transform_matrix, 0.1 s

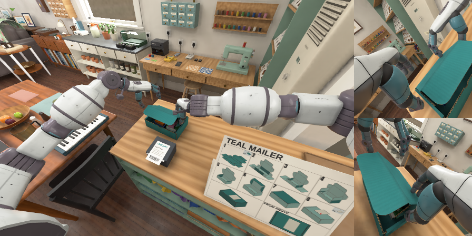R 652 45 123, 11 17 -98, 95 27 15, 54, tips 21 21 153, 30 95 155, 6 95 154. L 718 227 175, 20 -18 -96, -58 77 -27, 88, tips 21 -4 154, 30 -112 155, 6 -112 154. Base. Head 6 46. Camera 121 8 661, 69 7 -72, 10 -99 0
right matrix: -0.287 0.952 0.107 0.652 0.948 0.266 0.175 0.045 0.138 0.151 -0.979 0.123; gripper: 0.054; thumb: 0.021 0.021 0.153; index: 0.030 0.095 0.155; middle: 0.006 0.095 0.154
left matrix: -0.787 -0.584 0.199 0.718 -0.616 0.766 -0.184 0.227 -0.045 -0.268 -0.962 0.175; gripper: 0.088; thumb: 0.021 -0.004 0.154; index: 0.030 -0.112 0.155; middle: 0.006 -0.112 0.154
base: 0.000 0.000 0.000
head: 0.100 0.801

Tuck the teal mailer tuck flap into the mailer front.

right matrix: -0.287 0.953 0.101 0.652 0.948 0.268 0.171 0.045 0.136 0.145 -0.980 0.122; gripper: 0.051; thumb: 0.022 0.023 0.153; index: 0.030 0.093 0.155
left matrix: -0.715 -0.690 0.116 0.709 -0.699 0.707 -0.108 0.222 -0.007 -0.158 -0.987 0.192; gripper: 0.090; thumb: 0.022 -0.003 0.154; index: 0.030 -0.113 0.155; middle: 0.006 -0.113 0.154
